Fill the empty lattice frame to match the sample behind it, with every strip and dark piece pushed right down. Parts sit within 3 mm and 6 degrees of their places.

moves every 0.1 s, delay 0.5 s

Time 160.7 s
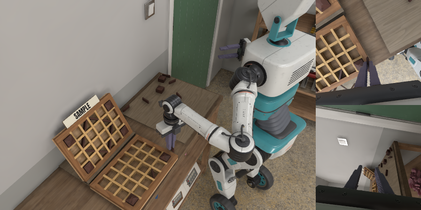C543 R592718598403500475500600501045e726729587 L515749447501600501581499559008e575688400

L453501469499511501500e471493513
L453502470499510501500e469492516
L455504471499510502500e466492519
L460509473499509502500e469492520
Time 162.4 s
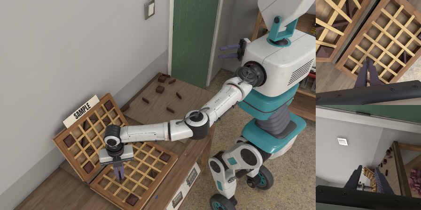C543 R592718598403500475500600501045e726729587 L464755412500600500598500522008e538679418

L500505500
L500505500
L500503500
L500502500
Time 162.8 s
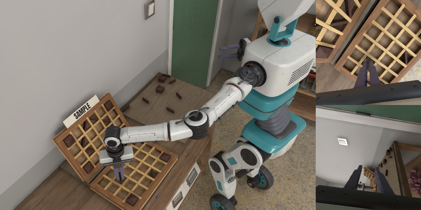C543 R592718598403500475500600501045e726729587 L464757412500600500598500522008e538679418

hold
L500500500
hold
hold
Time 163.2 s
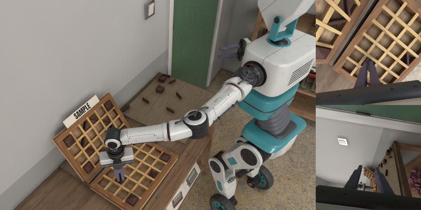C543 R592718598403500475500600501045e726729587 L464759412500600500598500522008e537679418

L500500500500500500510
hold
hold
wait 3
L500498500500500500482
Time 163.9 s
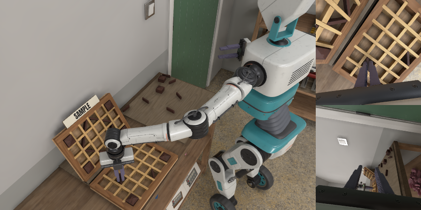C543 R592718598403500475500600501045e726729587 L464759413500600500598500522008e537679418

L500495500
hold
L500500500
L500504499
L500506500
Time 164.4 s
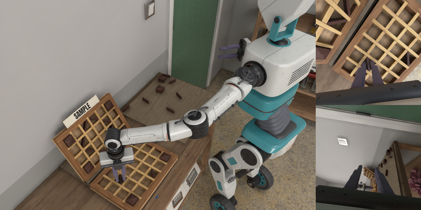C543 R592718598403500475500600501045e726729587 L464759413500600500598500522018e537679418

L500505500
L500503500
hold
hold
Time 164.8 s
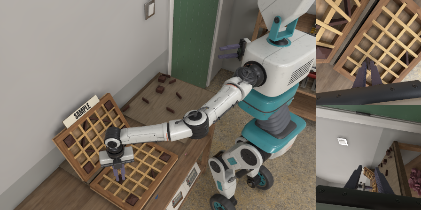C543 R592718598403500475500600501045e726729587 L464758413500600500598500522003e537679418

L500493501
L502484504500501500500
L507479517500503500500
L513482531500504500540e515504488
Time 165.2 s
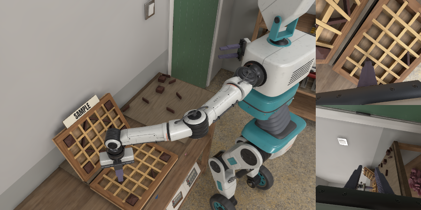C543 R592718598403500475500600501045e726729587 L464760412500600500598500522000e537679419

L517489541500505500540e514506489
L519495546500506500540e511504492
L519498549500506500540e505500496
L519500550501506499540
